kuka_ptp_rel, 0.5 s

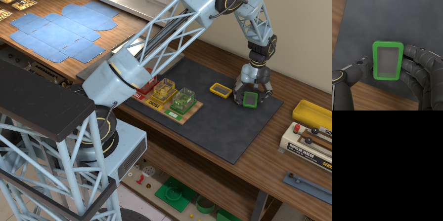R joints 31 53 14 92 -18 38 -115, 738 -259 41, 0 0 -100, -31 95 0, 54, tips 0 -40 176, 30 37 178, 0 37 178, -30 37 178. Torso joints 488. Base. Camera -445 -563 1119, 61 37 -70, 52 -86 0

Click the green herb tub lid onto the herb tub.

PTP_REL {A1 -0.24, A2 -6.80, A3 0.24, A4 2.34, A5 2.90, A6 4.03, A7 2.04}
GRIP(39.2)
